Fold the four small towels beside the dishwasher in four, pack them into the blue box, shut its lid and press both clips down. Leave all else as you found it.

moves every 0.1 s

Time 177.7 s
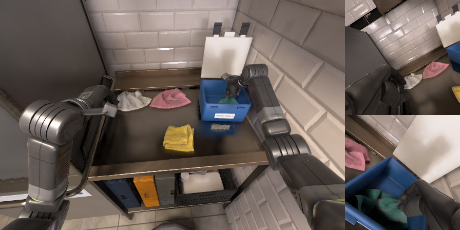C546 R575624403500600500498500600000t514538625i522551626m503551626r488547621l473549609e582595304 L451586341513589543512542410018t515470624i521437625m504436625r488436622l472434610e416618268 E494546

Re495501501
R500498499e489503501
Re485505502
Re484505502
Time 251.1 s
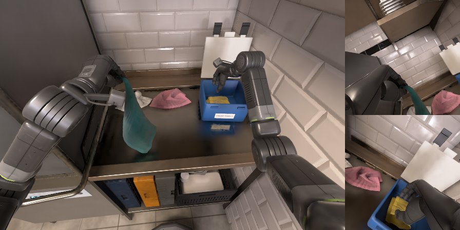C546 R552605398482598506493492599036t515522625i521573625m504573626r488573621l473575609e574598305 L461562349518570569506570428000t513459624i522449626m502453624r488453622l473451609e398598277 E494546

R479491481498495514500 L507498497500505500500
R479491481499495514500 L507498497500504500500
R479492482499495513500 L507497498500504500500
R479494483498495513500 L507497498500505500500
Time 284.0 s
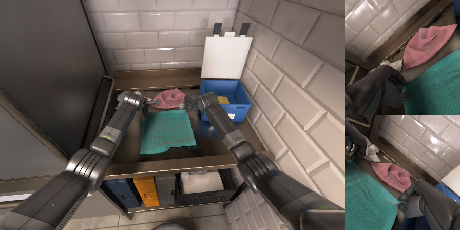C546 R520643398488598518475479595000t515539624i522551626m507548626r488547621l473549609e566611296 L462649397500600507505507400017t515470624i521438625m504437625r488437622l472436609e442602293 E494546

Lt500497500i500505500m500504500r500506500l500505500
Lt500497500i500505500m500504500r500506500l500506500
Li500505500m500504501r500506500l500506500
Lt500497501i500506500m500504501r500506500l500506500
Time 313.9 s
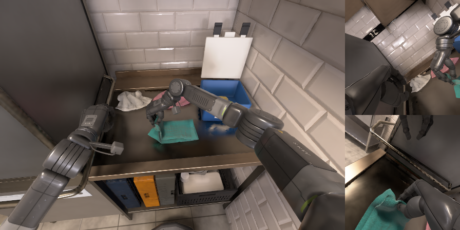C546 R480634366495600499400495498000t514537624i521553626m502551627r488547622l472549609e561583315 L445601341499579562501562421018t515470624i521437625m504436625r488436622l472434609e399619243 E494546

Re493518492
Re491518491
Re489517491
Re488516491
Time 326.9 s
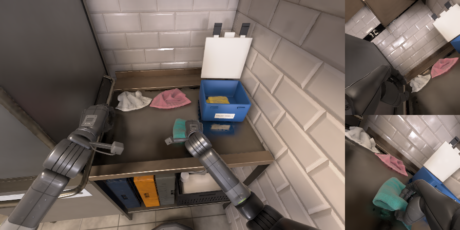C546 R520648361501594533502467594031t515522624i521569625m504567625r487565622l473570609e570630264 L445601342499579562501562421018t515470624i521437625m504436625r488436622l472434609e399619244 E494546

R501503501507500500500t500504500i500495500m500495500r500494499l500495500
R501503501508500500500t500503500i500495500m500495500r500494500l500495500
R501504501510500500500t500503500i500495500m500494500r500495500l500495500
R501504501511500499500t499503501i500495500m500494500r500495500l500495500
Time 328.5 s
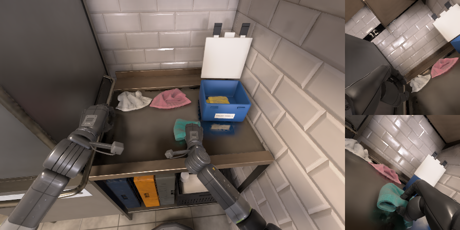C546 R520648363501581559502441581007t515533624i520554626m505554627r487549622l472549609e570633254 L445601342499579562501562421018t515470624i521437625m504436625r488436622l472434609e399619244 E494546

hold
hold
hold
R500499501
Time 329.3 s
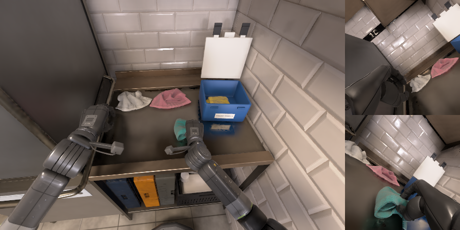C546 R520642364501581558502442581006t517534624i521554626m508554627r487548622l472549609e570632256 L445601342499579562501562421018t515470624i521437625m504436625r488436622l472434609e399619243 E494546

R501479505498500500500
R501478505498500500500
R501479505498500500500i498476489
R501480506498500500500
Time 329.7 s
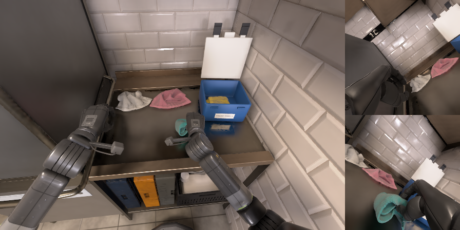C546 R521633366501583556502444583006t516533624i521554626m507554627r487548622l472549609e570631262 L445601342499579562501562421018t515470624i521437625m504436625r488436622l472434609e399619243 E494546

R501480506497500500500
R501479506497500500500t503537482m498484492
R501480506498500500500
R501480506498500500500t504538482r501499500e500494517
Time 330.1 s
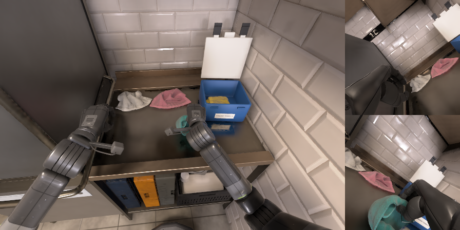C546 R521625368502585552502448585004t516533624i521554626m501551627r487548621l472549609e569629268 L445601342499579562501562421018t515470624i521437625m504436625r488436622l472434609e399619243 E494546

R501481505497500500500i497476489m504485493
R501484504t504539482
R501489503499500501500i497475489
Rm504486492
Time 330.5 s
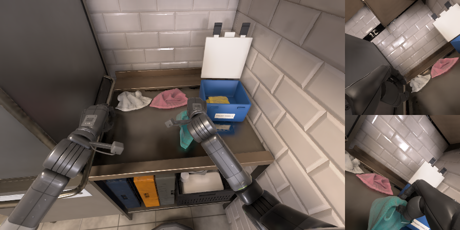C546 R521619370501586550503450586004t516532625i522552626m501551627r488547622l472549609e568627274 L445601342499579562501562421018t515470624i521437625m504436625r488436622l472434609e399619243 E494546

Rt504540481
R500499500
hold
hold
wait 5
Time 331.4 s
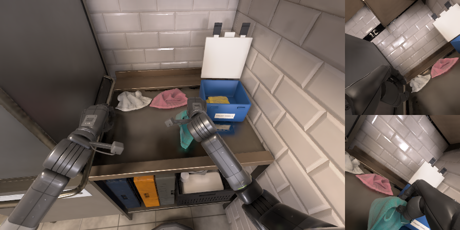C546 R521619370501586550503450586004t517533625i522552626m504551628r488547622l472549609e568626274 L445601342499579562501562421018t515470624i521437625m504436625r488436622l472434609e399619243 E494546

R497502498500503500500e496499502
R494504497500507500500e492499503
R491505496500510500500e489499505
R488507496500511500500e487498508
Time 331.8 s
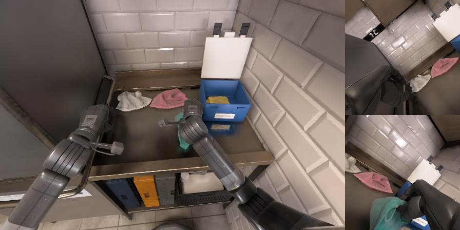C546 R518621369507587550512450586004t516532625i522552626m504551628r488547622l472549609e565626275 L445601342499579562501562421018t515470624i521437625m504436625r488436622l472434609e399619243 E494546

R487508495500512500500e486497509
R488508495500512500500e486496510
R489508494500511500500e487496509
R490508494500509500500e486498505
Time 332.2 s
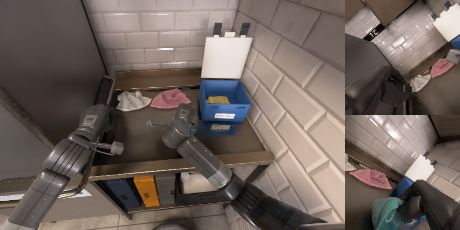C546 R513625367515586548527450582004t515532625i522552626m504552628r488547622l472549609e560625279 L445601342499579562501562421018t515470624i521437625m504436625r488436622l472434609e399619243 E494546

R491510493500508499500e485500499
R492510493501507499500
R492511492501507500500
R493511492501507500500
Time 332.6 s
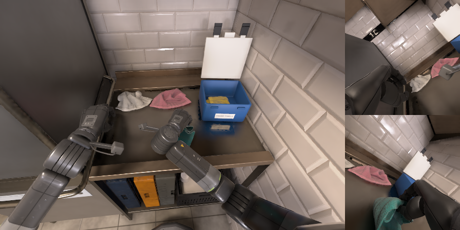C546 R509630364521586547535448578004t515533625i522552626m504552628r488548622l472549609e553625278 L445601342499579562501562421018t515470624i521437625m504436625r488436622l472434609e399619243 E494546

R493511492501506499500
R494511492501506499500
R495512492501506500500
R496512493501505500500
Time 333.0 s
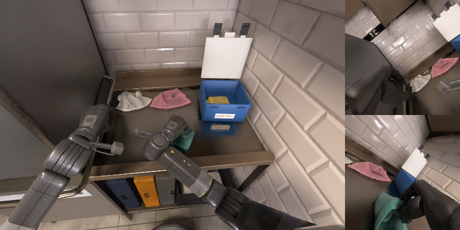C546 R506635360526585546541447574004t515533625i522552626m504552628r488548622l472549609e548626275 L445601342499579562501562421018t515470624i521437625m504436625r488436622l472434609e399619243 E494546

R498513493501503499500
R500514492501503499500e502501500
R500513493501503500500e505499505
R500512494502503500500e502499502
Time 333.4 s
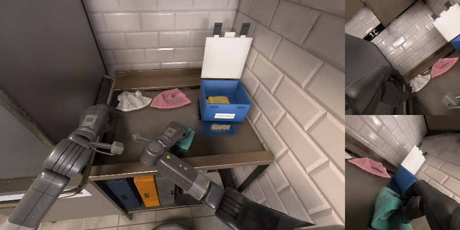C546 R506641357529583547544445571004t514533625i522552626m504552628r488548622l472549609e548626275 L445601342499579562501562421018t515470624i521437625m504436625r488436622l472434609e399619243 E494546

R501510495
R500507496500501500500
R501503498500501500500
hold
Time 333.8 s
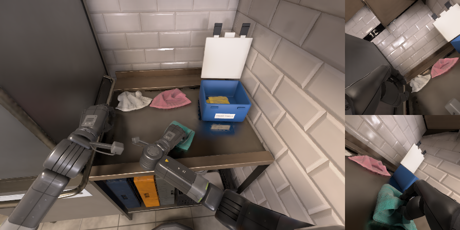C546 R506644356530583547545444570004t514533625i522552626m504552628r488548622l472549609e547627274 L445601342499579562501562421018t515470624i521437625m504436625r488436622l472434609e399619243 E494546

hold
R501499500
hold
R502500498
R503501496
R504501494
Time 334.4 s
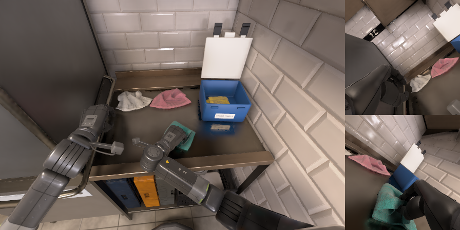C546 R506645355530583547545444570004t514533625i522552626m504552628r488548622l472549609e548627274 L445601342499579562501562421018t515470624i521437625m504436625r488436622l472434609e399619243 E494546

R505501493
R504501495
hold
hold
hold
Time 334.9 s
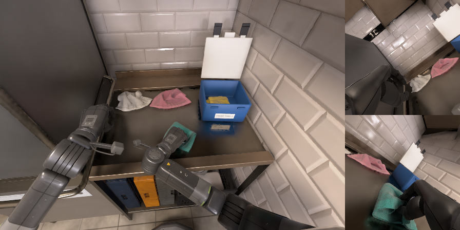C546 R507645353530583547545444570004t514533625i522552626m504552628r488548622l472549609e549628272 L445601342499579562501562421018t515470624i521437625m504436625r488436622l472434609e399619243 E494546

Rt505537483i497479490m501487492r500501500l500502500
Rt503521493i499493497m500498497r499508500l499507500
Rt501502498i499508499m501508497r500515500l499518501
Rt501494500i499513499m502510498r500516500l500519500
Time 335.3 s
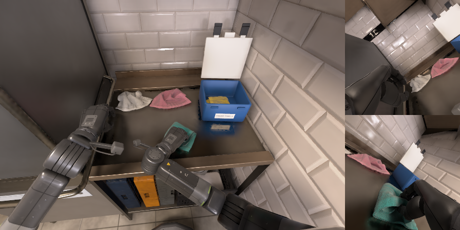C546 R507645353530583547545444570009t514534624i522558626m503558626r487558622l471560610e549628272 L445601342499579562501562421018t515470624i521437625m504436625r488436622l472434609e399619243 E494546

Rt501492500i499513499m502512498r501511499l501512499
Rt501492500i499510498m501510498r500506499l501505499
Rt501497500i500504499m501505499
Ri500499500m500500501r500501500
Rt500501500m500498501
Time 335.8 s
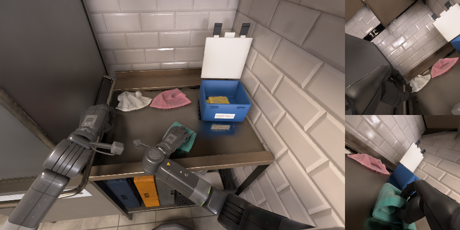C546 R507645353530583547545444570028t515526624i521568625m505568625r487567621l473569609e549628272 L445601342499579562501562421018t515470624i521437625m504436625r488436622l472434609e399619243 E494546

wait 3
Rt500501500
hold
hold
R498499495
R495498490
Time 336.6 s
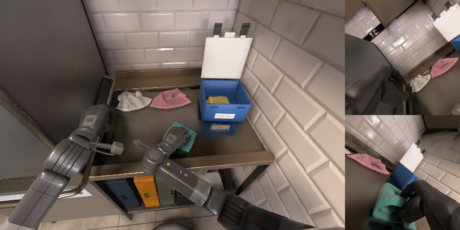C546 R507645353530583547545444570024t515527624i521567625m504567625r488567621l473569609e549628272 L445601342499579562501562421018t515470624i521437625m504436625r488436622l472434609e399619243 E494546

R492496486
R492493485500499500500
R493488487498495501500
R495485490496491502500
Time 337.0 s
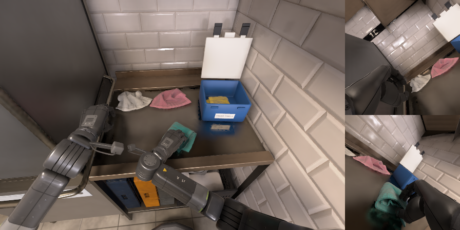C546 R503642347528584547543445572024t515527624i521567625m504567625r488567621l473569609e548629269 L445601342499579562501562421018t515470624i521437625m504436625r488436622l472434609e399619243 E494546

R498484494495489502500
R499485499495488502500e516500505
R501488505495486501500
R502490509494484501500
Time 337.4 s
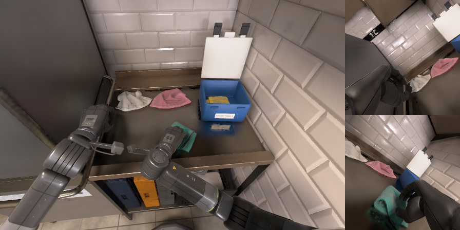C546 R501636346517588545530452583024t515527624i521567625m504567625r488567621l473569609e554629271 L445601342499579562501562421018t515470624i521437625m504436625r488436622l472434609e399619244 E494546

R502492511494484501500
R502493512494484501500
R503493513494484501500
R503493513494484501500
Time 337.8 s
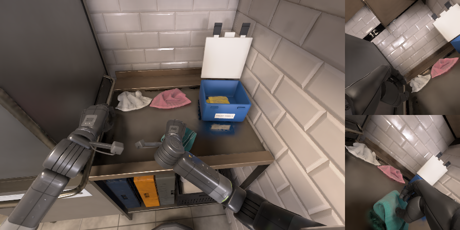C546 R502633351506592539509461592024t515527624i521567625m504567625r488567621l473569609e563627275 L445601342499579562501562421018t515470624i521437625m504436625r488436622l472434609e399619243 E494546

R503493514494483500500
R503493514493483500500e521487517
R503494513493484501500e520486517
R503495512494484501500
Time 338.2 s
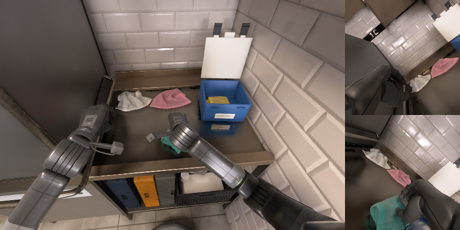C546 R502631357497595530485470594024t515527624i521567625m504567625r488567621l473569609e571622282 L445601342499579562501562421018t515470624i521437625m504436625r488436622l472434609e399619243 E494546

R502497511494484500500
R502498511493484498500
R501500510493485496500
R501502509493485495500
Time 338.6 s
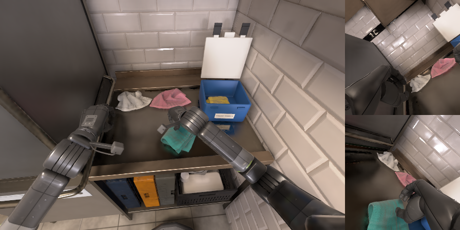C546 R502630361495598519462480590024t515527624i521567625m504567625r488567621l473569609e576615289 L445601342499579562501562421018t515470624i521437625m504436625r488436622l472434609e399619243 E494546

R500502508493485495500
R500502508493485495500
R500503507492485495500
R500503508493485495500
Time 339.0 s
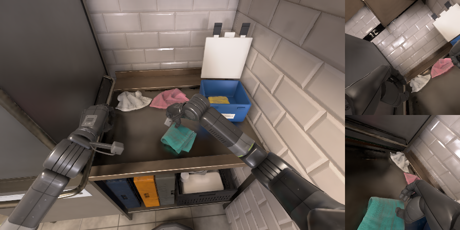C546 R502632364500600507441494580024t515527624i521567625m504567625r488567621l473569609e576609296 L445601342499579562501562421018t515470624i521437625m504436625r488436622l472434609e399619243 E494546

R500502508493485495500
R500502508493485495500
R500503507493485495500
R500502507493486496500
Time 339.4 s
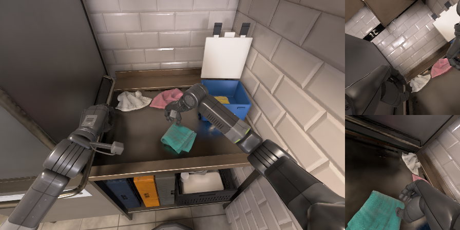C546 R502634368507600497424508564024t515527624i521567625m504567625r488567621l473569609e573602303 L445601341499579562501562421018t515470624i521437625m504436625r488436622l472434609e399619243 E494546

R500501506495489497500
R500500503497493498500
R500499500499496499500
R501499499
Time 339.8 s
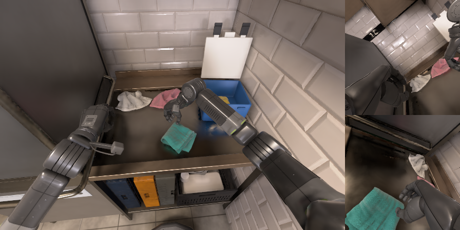C546 R502634369511599492417514554024t515527624i521567625m504567625r488567621l473569609e570598306 L445601341499579562501562421018t515470624i521437625m504436625r488436622l472434609e399619243 E494546

hold
hold
R502500494501501501500t500496500i500503500m500503500r500504500l500503500
R503501488502501502500t500493500i500507500m500507500r500507500l500507500
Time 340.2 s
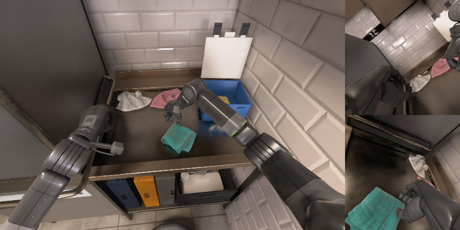C546 R503635368511599493417513554027t515526624i521568625m504568625r488569621l473570609e571599306 L445601341499579561501562421018t515470624i521437625m504436625r488436622l472434609e399619243 E494546

R504502483502500503500
R504502480502500504500i500504500
R505502479503501505500
R505502478503501505500
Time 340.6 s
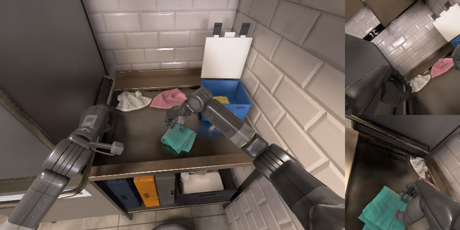C546 R504636360504600497417505555038t515521624i521573625m504574625r488574621l473576609e578604300 L445601341499579562501562421018t515470624i521437625m504436625r488436622l472434609e399619243 E494546

R504503479503500504500
R504503479503500504500
R504503479502500505500
R505504479502501505500
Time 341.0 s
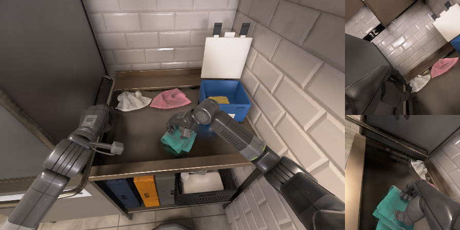C546 R505638351497600501417497556038t515521624i521573625m504574625r488574621l473576609e585609292 L445601342499579562501562421018t515470624i521437625m504436625r488436622l472434609e399619243 E494546

R505507481504501505500
R505509482504500506500
R505511483504499507500
R505513486504500507500
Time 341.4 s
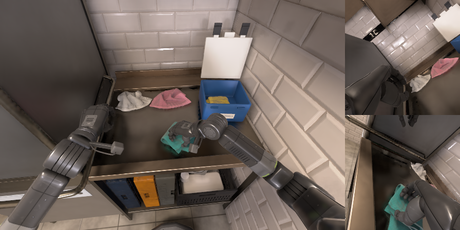C546 R507642344488599508418485555038t515521624i521573625m504574625r488574621l473576609e592613282 L445601342499579562501562421018t515470624i521437625m504436625r488436622l472434609e399619243 E494546

R504515489503500505500
R503516492502500503500
R501513496
R500510499
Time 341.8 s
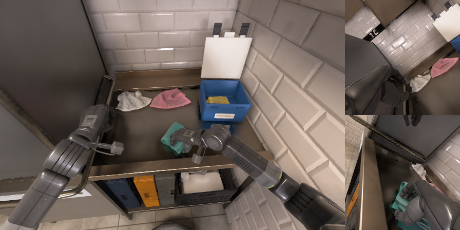C546 R508648342484598511419480555038t515521624i521573625m504574625r488574621l473576609e595616275 L445601342499579562501562421018t515470624i521437625m504436625r488436622l472434609e399619243 E494546

hold
Rm499500500
R501502499
hold
Rr500501501
R500502500e493508495
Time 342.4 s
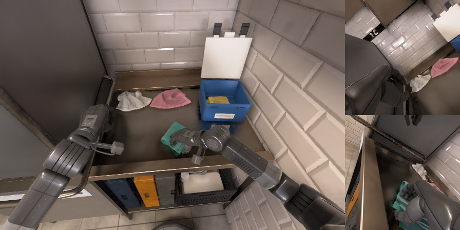C546 R508649341483598511419480555038t515521624i521573625m504574625r488574621l473576609e595616275 L445601342499579562501562421018t515470624i521437625m504436625r488436622l472434609e399619243 E494546

Re483516487
Rt499499501m500499501e477520483
Re475519483
Re472519483
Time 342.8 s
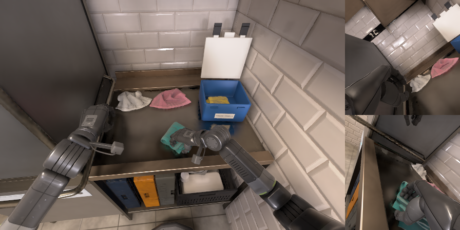C546 R508648342483598511419480555038t515521625i521573625m504573625r488574622l473576609e587623269 L445601342499579562501562421018t515470624i521437625m504436625r488436622l472434609e399619244 E494546

Re476515486
hold
hold
Rt500499499m501500500r500500499
hold
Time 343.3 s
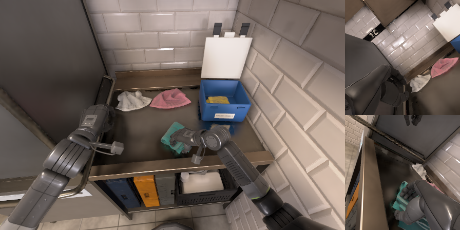C546 R508648342484598511419480555038t515520624i521573625m504573626r488574622l473576609e581627265 L445601342499579562501562421018t515470624i521437625m504436625r488436622l472434609e399619244 E494546

hold
R501502500502500504500t500504500i500495500m500495500r500496500l500495500
R501501500505500507500
R500502500505500507500i500495500m500495500r500496501l500495500
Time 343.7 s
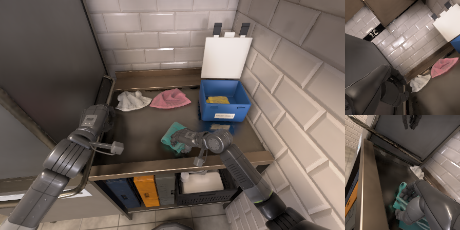C546 R508648342477596516421472554031t515524624i521569625m504570625r488571621l473572609e582628263 L445601342499579562501562421018t515470624i521437625m504436625r488436622l472434609e399619244 E494546

R499502500504500506500t500503500i500495500m500495500r500496500l500495500
R499503501503500505500t500503500i500495500m500495500r500495500l500495500
R498503501503499505500i500495500m500495500r500495500l500495500
R498503501503500506500t500502501i500495500m500494500r500495500l500495500
